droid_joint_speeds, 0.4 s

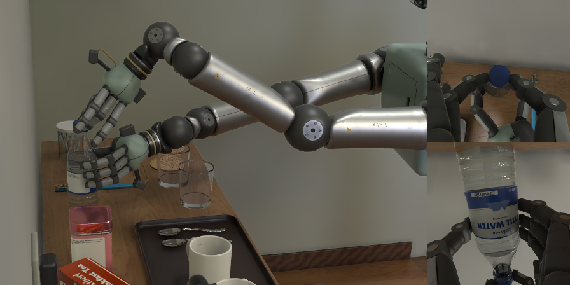R joints 77 -14 -67 30 -5 -16 -25, 892 197 110, 86 47 -19, -47 88 4, 55, tips 0 -41 145, 23 31 146, 0 32 146, -23 32 147. L joints 83 2 -13 43 -27 -82 132, 886 194 215, 68 11 -72, 15 -99 -1, 26, tips 0 23 145, 23 -78 145, 0 -20 146, -23 -78 145. Torso joints 514. Camera 771 1621 700, -10 -93 -35, -99 10 3

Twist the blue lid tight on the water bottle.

[0.00, 0.00, 0.00, 0.00, 0.00, 0.00, 0.00, 0.53, 0.000, -0.009, 0.000, 0.000, 0.010, 0.001, 0.000, 0.010, 0.001, 0.000, 0.010, 0.001, 0.01, 0.00, -0.01, -0.01, 0.02, 0.00, 0.01, 0.77, 0.000, 0.013, 0.000, 0.000, 0.000, 0.000, 0.000, -0.012, 0.001, 0.000, 0.000, 0.000, 0.000]
